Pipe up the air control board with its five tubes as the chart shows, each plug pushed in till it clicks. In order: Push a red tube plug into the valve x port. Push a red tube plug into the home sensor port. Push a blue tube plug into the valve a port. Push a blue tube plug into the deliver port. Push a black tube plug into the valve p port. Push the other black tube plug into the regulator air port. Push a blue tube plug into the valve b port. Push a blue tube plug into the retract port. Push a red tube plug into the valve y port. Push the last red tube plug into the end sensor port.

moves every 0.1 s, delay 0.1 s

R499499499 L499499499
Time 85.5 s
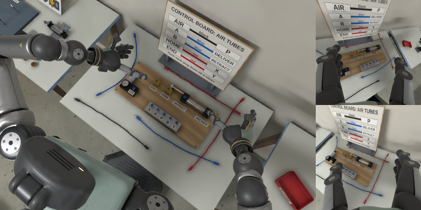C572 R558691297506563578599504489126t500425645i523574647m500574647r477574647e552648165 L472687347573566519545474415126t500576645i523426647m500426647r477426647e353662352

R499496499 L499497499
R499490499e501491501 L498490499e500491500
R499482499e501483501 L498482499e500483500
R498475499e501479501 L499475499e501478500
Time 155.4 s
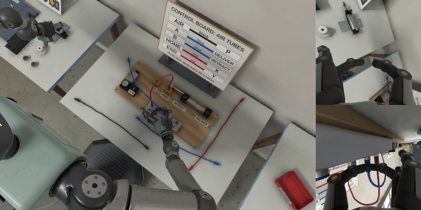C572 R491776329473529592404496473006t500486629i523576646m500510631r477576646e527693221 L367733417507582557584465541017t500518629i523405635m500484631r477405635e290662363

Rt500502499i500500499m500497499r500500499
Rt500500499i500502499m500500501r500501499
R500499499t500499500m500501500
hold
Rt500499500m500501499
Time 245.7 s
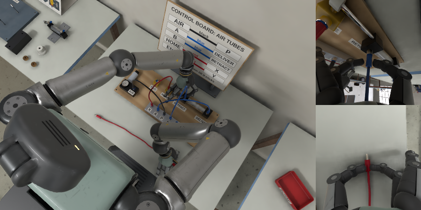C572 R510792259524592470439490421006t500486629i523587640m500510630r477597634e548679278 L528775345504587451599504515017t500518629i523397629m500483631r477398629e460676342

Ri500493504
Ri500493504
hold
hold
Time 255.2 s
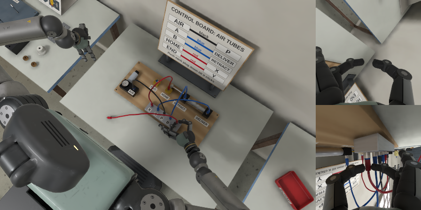C572 R515775311464537586408500461016t500482629i523582643m500515631r477589640e566691206 L407732407507582556495444583017t500518629i523397629m500483631r477398629e331657354

Ri500513492m500501500r500510492
Ri500510492r500507494
Rr500505496
Ri500505496
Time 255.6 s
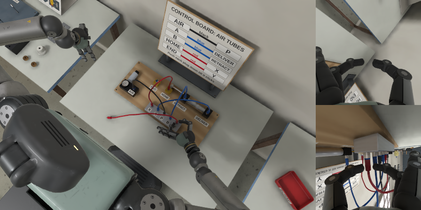C572 R515775311464537586408500461018t500482629i523598633m500517631r477600631e566691206 L407732407507582556495444583017t500518629i523397629m500483631r477398629e331657354

Rr500502499
R500500497 L500500498
R502499493 L501503494
R505497487r500501499 L504506488
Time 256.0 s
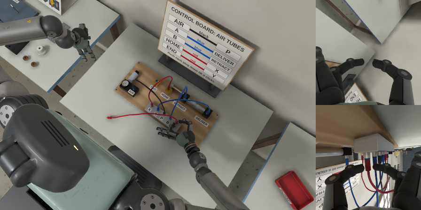C572 R515775310464537586408500461018t500482629i523602629m500517631r477601630e566690205 L407733407507582556495444583017t500518629i523397629m500483631r477398629e331657354

R512492480499501499500r500502498e502485485 L508511480499500501500
R519485478498502498500 L511517471496501504500
R530475484493506495500 L515523462492502507500
R538465491488510491500 L518528454488503510500
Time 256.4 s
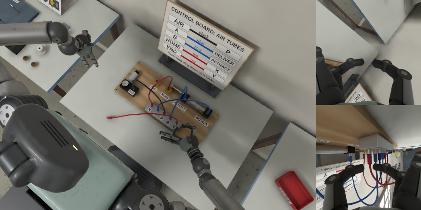C572 R522771303467540585407501464018t500482629i523602630m500517631r477601631e566681195 L411739397505585553497447585017t500518629i523397629m500483631r477398629e341653362

R544459497484514487500 L519529449485504512500
R545458498481516485500 L519528448484504512500
R548459495480517484500 L518527445484504512500
R550465489481518484500 L516525444483505511500e569500516
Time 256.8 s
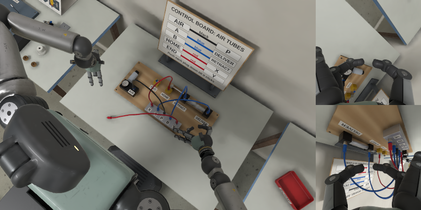C572 R545752300499568574402515485018t500482629i523602630m500517631r477601631e563667182 L419753371489594531512470595017t500518629i523397629m500483631r477398629e370650375

R551473481481518484500 L515522443483505511500e567498510
R551478474480518484500 L514520441482505510500e560505505
R549479469480518484500 L512519440482505509500e549515502
R544476468481517485500 L510518441482504508500e544519498
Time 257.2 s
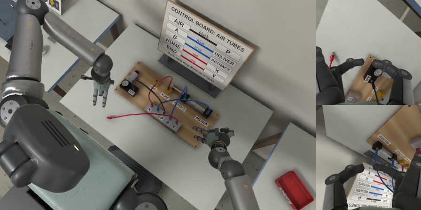C572 R565744291529580552406534501018t500482629i523602630m500517631r477601631e565662185 L424762349477597511521494598017t500518629i523397629m500483631r477398629e397652378

R536476470485514488500 L508519445486503506500
R529479473489510491500 L506521450490503504500
R519485479493505495500 L502525462
R511490486 L499527476
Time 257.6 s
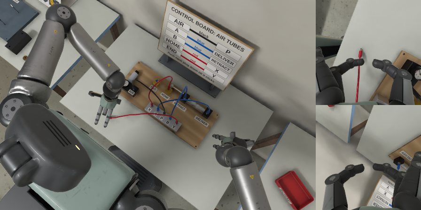C572 R581734278549582530413549508018t500482629i523602630m500517631r477601631e566659188 L428771326468595495525514596017t500518629i523397629m500483631r477398629e413664375

R505495493499501500500 L498524488
L497518496
L497509500
hold
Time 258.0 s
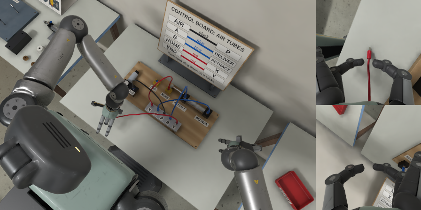C572 R583733275550582528414550508018t500482629i523602630m500517631r477601631e565659186 L427780321468595495525514596017t500518629i523397629m500483631r477398629e416671374

hold
hold
hold
hold
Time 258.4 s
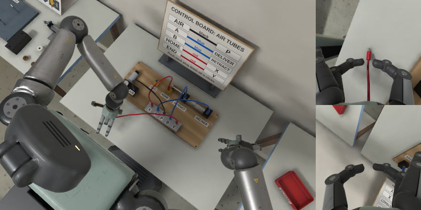C572 R583733275550582528414550508018t500482629i523602630m500517631r477601631e565659186 L427780321469595495525514596017t500518629i523397629m500483631r477398629e415671374

hold
L499500500
hold
R497498500 L498500500
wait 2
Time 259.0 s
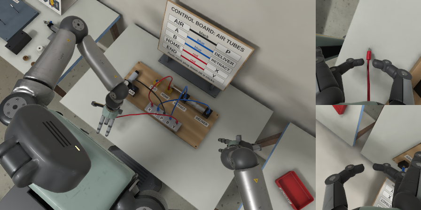C572 R583733276550582528414550508018t500482629i523602630m500517631r477601631e566659186 L427780321469595495525514596017t500518629i523397629m500483631r477398629e415671374

L498502500
L497509499500501500500
L496515498499502500500
L496517498499503500500
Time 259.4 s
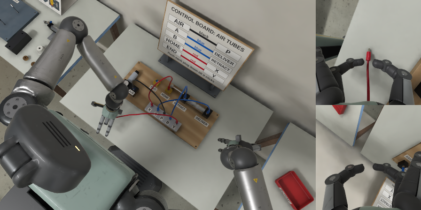C572 R583733276550582528414550508018t500482629i523602630m500517631r477601631e566659186 L427783321468595495526514596017t500518629i523397629m500483631r477398629e415674374

R498499500 L497516498500502500500
L497513498
L498508499
L498504499
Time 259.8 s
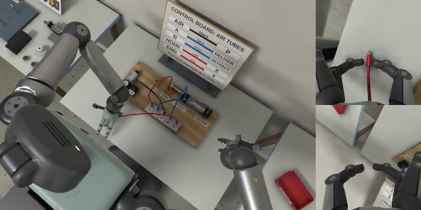C572 R583733276550582528414550508018t500482629i523602630m500517631r477601631e566659187 L426789320468595495528515595017t500518629i523397629m500483631r477398629e416678373

hold
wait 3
Lt500499500m500502500
Lt500495500m500505500
hold
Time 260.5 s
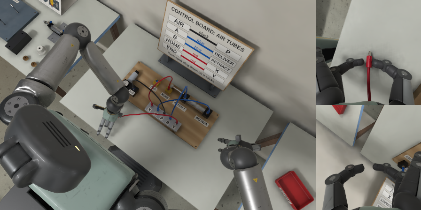C572 R583733276550582528414550508018t500482629i523602630m500517631r477601631e566659187 L426790320468595495528515595016t500518629i523397629m500484631r477398629e416678373

Lm500505500
Lt500496500m500505500
Lt500499498i500501501m500505497
Lt500494495i500506505m500513491r500503502
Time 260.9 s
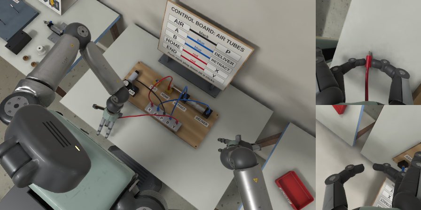C572 R583733276550582528414550508018t500482629i523602630m500517631r477601631e566659187 L426790320468595495528515595009t500514629i523397629m500488632r477398629e416678373

Lt500489492m500520485r500506505
Lt500487491i500506505m500520485r500506505
Lt500486492i500506505m500522486r500506505
Li500506505r500506505
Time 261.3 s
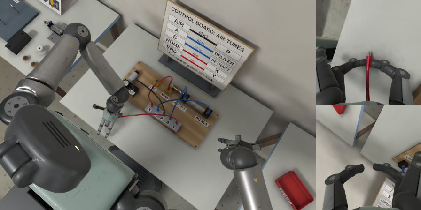C572 R583733276550582528414550508018t500482629i523602630m500517631r477601631e566659187 L426790320468595495528515595007t500514628i523403634m500489630r477403634e416678373

Li500507505r500507505
Li500507504m500522484r500507505
L499499500i500506504r500504503
L499497500i500507504r500504502
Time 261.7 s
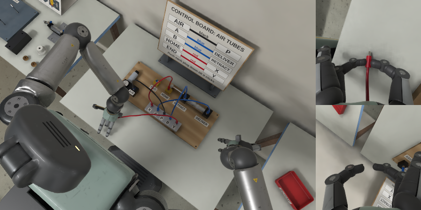C572 R583733276550582528414550508018t500482629i523602630m500517631r477601631e566659187 L426790320468595495528515595007t500514629i523411639m500489631r477410639e416678373

L499493500i500507504r500501501
L500485501e500488502
L501477503i500504502r500502501e498481504
L504466509i500503501r500501500e494472506
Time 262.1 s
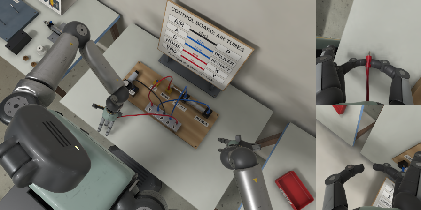C572 R583733276550582528414550508018t500482629i523602630m500517631r477601631e566659187 L426785321468595495528515595007t500514629i523418643m500489631r477412640e416673374

L507458516e490464507
Re501501501 L511452523i500503501r500502501e486456506
L513448528r500505502e485452504
L514447530e488444499
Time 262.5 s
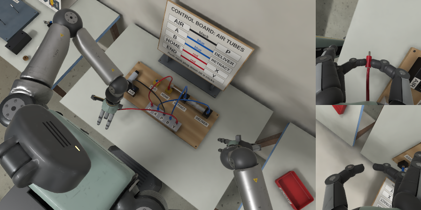C572 R583733276550582528414550508018t500482629i523602630m500517631r477601631e566659187 L430767329469595495528514595007t500514629i523421645m500489631r477414642e410655376

L515448532e488446496
L518451533r500505502e486463496
L521455535499500500500
L526461538495503497500
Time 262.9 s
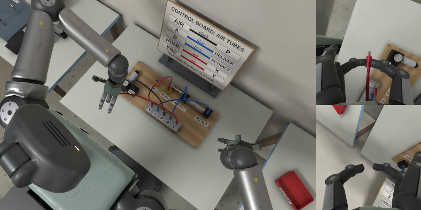C572 R583733275550582528414550508018t500482629i523602630m500517631r477601631e566659187 L438745343469595495528515595007t500514629i523422645m500489631r477420644e404637374

L531467540491507493500
L535475541486512489500
L539483541483516485500e499498500
L543493541482517482500e510503500
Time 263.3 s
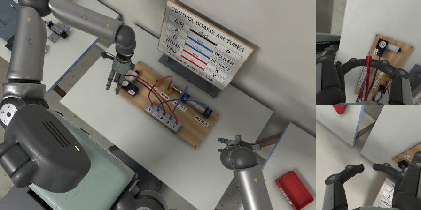C572 R583733276550582528414550508018t500482629i523602630m500517631r477601631e566659186 L453732360479596482542526587007t500514629i523422645m500489631r477422645e401633374

R499499500 L545501539483517480500
L544509534485516479500
L543516527487514479500
L537525516489513480500
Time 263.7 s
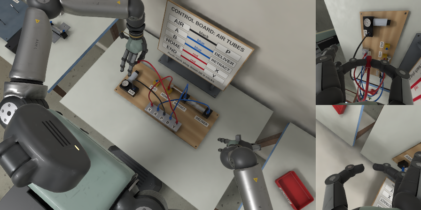C572 R583733276550582528414550508018t500482629i523602630m500517631r477601631e566659187 L476734377502591458572528563007t500514629i523422645m500489631r477423645e411640374

L530533504490512480500
L522543491491512478500
L515549482491512477500
L509548482493509481500
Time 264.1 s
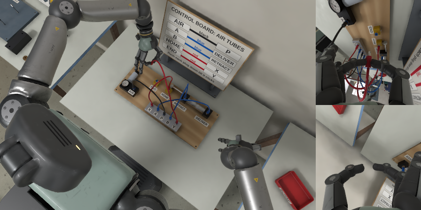C572 R583733276550582528414550508018t500482629i523602630m500517631r477601631e566659186 L487748375517582445587514547007t500514629i523422645m500489631r477423645e415656375

L506545485495506486500
L503535490498502492500
L500526495
L499515498
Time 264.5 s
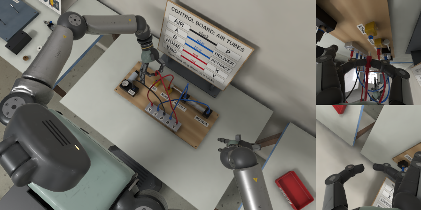C572 R583733276550582528414550508018t500482629i523602630m500517631r477601631e566659186 L490765370526574438592501540007t500514629i523422645m500489631r477423645e416669374

L499509499
hold
L498501499
hold
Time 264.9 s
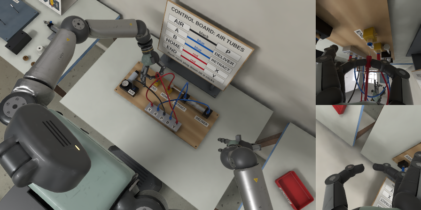C572 R583733276550582528414550508018t500482629i523602630m500517631r477601631e566659186 L490769370526574438592501540007t500514629i523422645m500489631r477423645e416671374

hold
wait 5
L497498500
hold
L498499499
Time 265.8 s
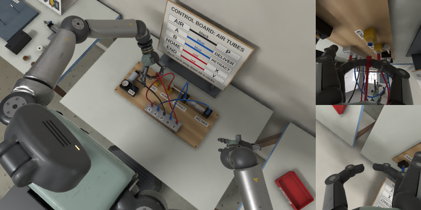C572 R583733276550582528414550508018t500482629i523602630m500517631r477601631e566659186 L490769370526574438592501540007t500514629i523422645m500489631r477423645e416670374

hold
hold
L500505499499500503500
L501510499498500505500
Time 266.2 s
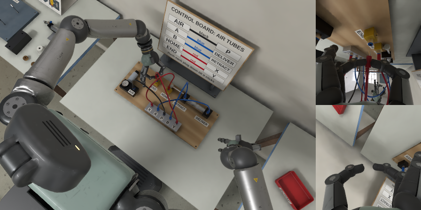C572 R583733276550582528414550508018t500482629i523602630m500517631r477601631e566659186 L490770370525574438592503540007t500514629i523422645m500489631r477423645e418671373

L501510499
L500507499500500501500
L498505499
L498505500
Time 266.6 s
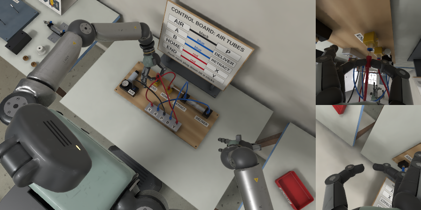C572 R583733276550582528414550508018t500482629i523602630m500517631r477601631e566659186 L491773370522574437591506540007t500514629i523422645m500489631r477423645e422674372

L498505500
L499504499
L498504499
hold
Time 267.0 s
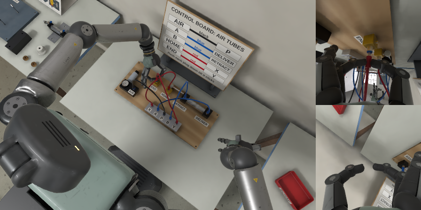C572 R583733276550582528414550508018t500482629i523602630m500517631r477601631e566659186 L491775370522574437592506540007t500513628i523422645m500489631r477423645e423675371

hold
L497505499
L497507499
L497509499
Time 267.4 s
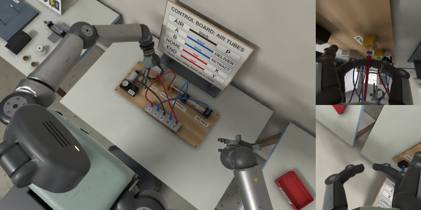C572 R583733276550582528414550508018t500482629i523602630m500517631r477601631e566659187 L491776370523574437592506540007t500513628i523422645m500489630r477423645e423675371

L497509499
L497510499
L497511499
L497511499
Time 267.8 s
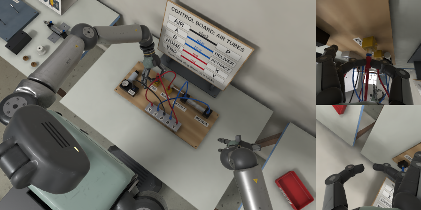C572 R583733275550582528414550508018t500482629i523602630m500517631r477601631e566659187 L491777370523574437592506540007t500513627i523422645m500488630r477423645e424677370

hold
hold
L496511498
L495513497
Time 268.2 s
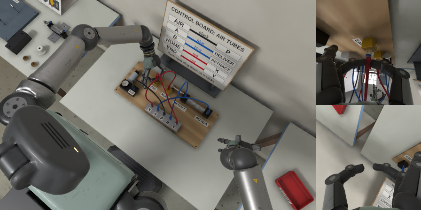C572 R583733275550582528414550508018t500482629i523602630m500517631r477601631e566659187 L491777370523574437592506540007t500513627i523422645m500488629r477423645e424677370

hold
hold
hold
L496506498
L496502498
